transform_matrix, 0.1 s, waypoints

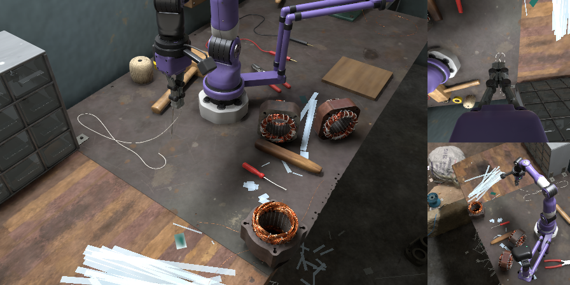R 245 -143 232, 8 0 -100, 67 -74 5, 0. Camera 872 -160 709, -71 11 -69, 15 99 0
matrix: 0.742 0.666 0.076 0.245 0.668 -0.744 -0.004 -0.143 0.054 0.053 -0.997 0.232; gripper: 0.000

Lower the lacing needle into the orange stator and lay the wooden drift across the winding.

matrix: 0.726 0.675 0.129 0.323 0.680 -0.733 0.009 -0.084 0.101 0.081 -0.992 0.230
